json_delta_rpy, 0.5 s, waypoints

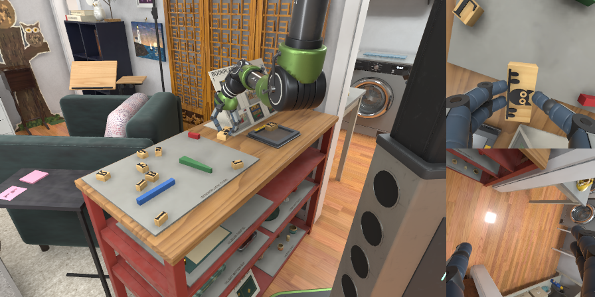R 411 -329 222, 59 -19 -78, 75 -24 62, 126, tips 0 -75 146, 12 74 147, -12 74 147. L 475 348 94, 1 1 -100, 47 88 2, 31, tips 0 23 145, 12 -25 146, -12 -25 146. Base. Camera -462 428 527, 87 -7 -48, -8 -100 0

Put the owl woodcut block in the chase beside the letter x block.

{"right": {"position": {"x": 0.3, "y": -0.2, "z": -0.1}, "index": {"index_x": 0.0, "index_y": -0.1, "index_z": 0.0}, "middle": {"middle_x": 0.0, "middle_y": -0.1, "middle_z": 0.0}}, "left": {"position": {"x": 89.3, "y": -126.6, "z": -12.1}, "rotation": {"roll": 0.3, "pitch": -0.1, "yaw": -14.8}, "grip": 0.13, "thumb": {"thumb_x": 0.0, "thumb_y": -12.0, "thumb_z": -3.0}, "index": {"index_x": 0.0, "index_y": 11.8, "index_z": -3.0}, "middle": {"middle_x": 0.0, "middle_y": 11.8, "middle_z": -3.0}}}
